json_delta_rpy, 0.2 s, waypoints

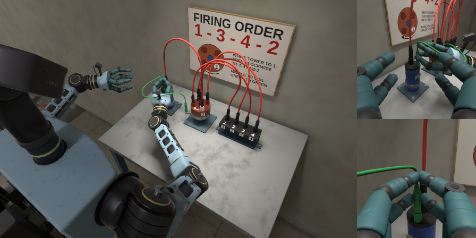R 604 164 181, 83 51 23, 53 -85 0, 0, tips 18 -1 131, 19 8 132, -19 11 130, -19 -10 129. L 517 282 215, 67 -74 -5, -74 -67 0, 60, tips 19 38 131, 19 -38 131, -19 -38 131, -19 38 131. Base. Camera -7 -402 799, 54 44 -72, 57 -82 -7

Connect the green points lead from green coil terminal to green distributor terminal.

{"right": {"position": {"x": 0.1, "y": -0.2, "z": 1.7}, "rotation": {"roll": 0.5, "pitch": -0.3, "yaw": 0.0}, "thumb": {"thumb_x": 0.6, "thumb_y": 22.4, "thumb_z": -14.9}, "index": {"index_x": 0.0, "index_y": -35.3, "index_z": -25.4}, "middle": {"middle_x": 0.0, "middle_y": -30.4, "middle_z": -19.3}, "ring": {"ring_x": 0.0, "ring_y": 28.4, "ring_z": -18.3}}, "left": {"position": {"x": 1.2, "y": 0.5, "z": -0.4}, "rotation": {"roll": -0.3, "pitch": -0.3, "yaw": -0.6}, "thumb": {"thumb_x": 0.0, "thumb_y": -0.9, "thumb_z": 0.1}, "index": {"index_x": 0.0, "index_y": 0.1, "index_z": 0.0}, "middle": {"middle_x": 0.0, "middle_y": -0.3, "middle_z": 0.0}, "ring": {"ring_x": 0.0, "ring_y": -0.1, "ring_z": 0.6}}}
